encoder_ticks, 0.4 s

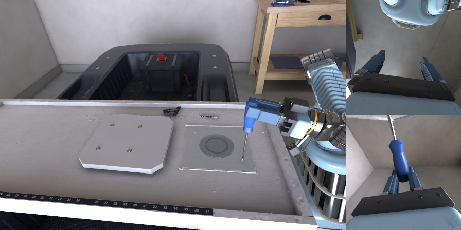R joints 40 17 32 82 52 -96 -82, 448 -640 975, -17 -97 16, 98 -18 0, 28. L joints -69 22 -19 59 -6 115 49, 311 -32 962, 0 0 -100, 0 100 0, 94. Torso joints 241. Camera 925 -758 1298, -80 -14 -59, -13 99 -7
2504,2237,2415,2986,2645,953,1114,28,1263,2298,1837,2722,1976,3361,2603,94,241

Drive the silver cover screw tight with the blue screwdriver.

2502,2241,2414,2982,2644,953,1116,0,1263,2299,1837,2721,1977,3361,2603,94,241
